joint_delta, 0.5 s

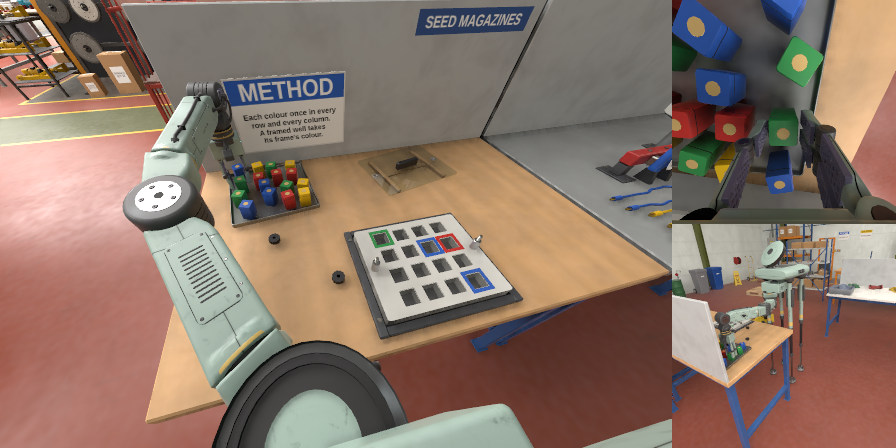R joints -36 99 88 44 -95 -98 -21, 891 167 54, 0 0 -100, -22 98 0, 41. Torso joints 618. Base. Camera 233 -17 497, 66 -14 -74, -21 -98 0

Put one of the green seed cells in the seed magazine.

R500500500500500500500485 B500500500
